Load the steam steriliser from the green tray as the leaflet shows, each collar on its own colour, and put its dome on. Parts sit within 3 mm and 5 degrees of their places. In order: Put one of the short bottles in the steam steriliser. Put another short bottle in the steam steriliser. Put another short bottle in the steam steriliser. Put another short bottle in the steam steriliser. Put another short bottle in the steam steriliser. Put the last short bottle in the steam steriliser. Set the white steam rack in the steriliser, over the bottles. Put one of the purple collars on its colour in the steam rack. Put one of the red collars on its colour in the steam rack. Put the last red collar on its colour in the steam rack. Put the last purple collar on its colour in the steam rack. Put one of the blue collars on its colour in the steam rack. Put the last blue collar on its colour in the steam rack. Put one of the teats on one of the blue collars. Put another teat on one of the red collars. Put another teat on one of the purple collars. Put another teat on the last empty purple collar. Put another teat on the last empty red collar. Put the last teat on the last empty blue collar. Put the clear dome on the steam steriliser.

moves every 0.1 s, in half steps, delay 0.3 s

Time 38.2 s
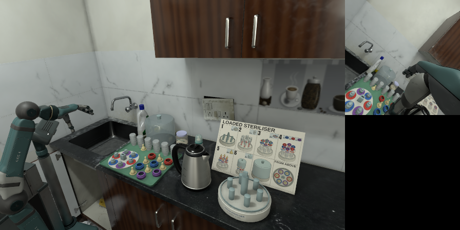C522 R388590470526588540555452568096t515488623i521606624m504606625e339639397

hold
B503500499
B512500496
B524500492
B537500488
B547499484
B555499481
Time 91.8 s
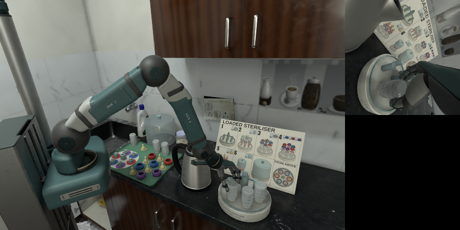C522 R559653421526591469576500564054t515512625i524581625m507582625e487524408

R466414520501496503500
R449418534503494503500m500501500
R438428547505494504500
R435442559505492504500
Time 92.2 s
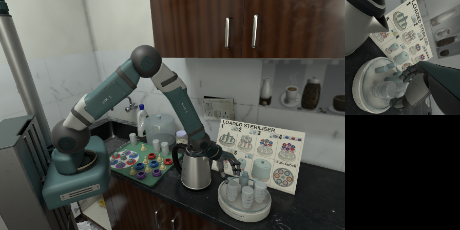C522 R556637423527592470576500566056t515511625i524583625m507582625e478512407

R432452566507490504500
R430462572506490506500
R429470576508490507500
R429480582508490507500
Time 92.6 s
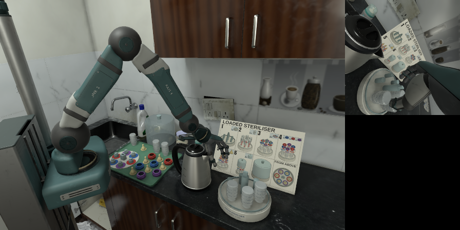C522 R544626433526593474572499569057t515511625i524583625m507583625e464501409

R432486587508490509500
R435490590508490509500
R435496590510490509500
R436502593510490509500
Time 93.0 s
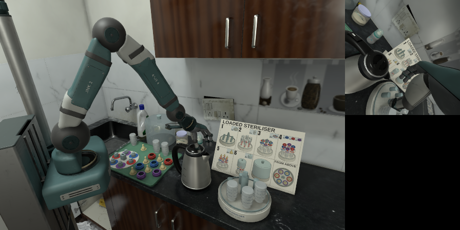C522 R529620448524595481567498574057t515511625i524583625m507583625e455496413

R438508593508490509500
R440514594507490511500
R440518594507490511500
R442522595507492511500
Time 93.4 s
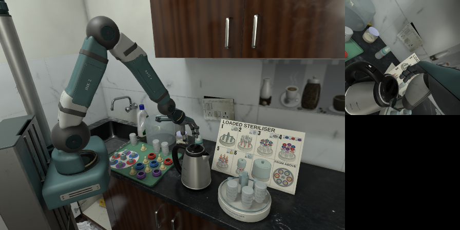C522 R516619467519597489561497579057t515511625i524583625m507583625e451496419

R444528595507492511500
R446534594505492510500
R449538593506492508500
R449542591506492508500
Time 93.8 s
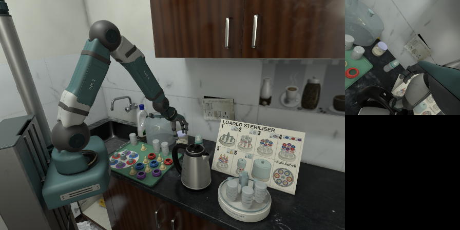C522 R505623486512599494556498583057t515511625i524583625m507583625e450500428

R452546590506494508500
R455552586504494508500
R456558584504494508500
R459564581503492505500
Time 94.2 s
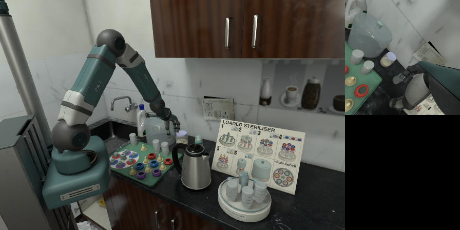C522 R494631504506600497552499586057t515511625i524583625m507583625e451507440

R461568576503492505500
R466568565503494503500
R474562553502494501500
R482550536502496501500
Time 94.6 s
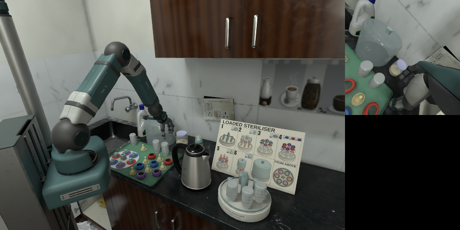C522 R486644522501600499547500588057t515511625i524583625m507583625e451520453

R489536522502498501500
R494518511
hold
R500500500
